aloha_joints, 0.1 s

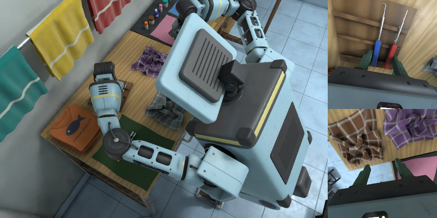R joints 142 54 -82 110 106 -106 -31, 480 -269 910, -1 0 -100, 100 0 -1, 70. L joints 133 19 -88 70 94 -96 -25, 634 117 828, 0 0 -100, -97 -24 0, 55. Torso joints 233. Base. Camera 113 502 1811, 26 -40 -88, -86 -51 -2
[2.328, 0.338, -1.535, 1.217, 1.637, -1.668, -0.444, 0.50, 2.478, 0.950, -1.428, 1.926, 1.846, -1.845, -0.546, 0.64, 0.233, 0.000, 0.000, 0.000]

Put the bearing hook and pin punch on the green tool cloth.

[2.328, 0.338, -1.535, 1.216, 1.638, -1.669, -0.444, 0.45, 2.478, 0.950, -1.428, 1.926, 1.846, -1.845, -0.546, 0.64, 0.233, 0.000, 0.000, 0.000]
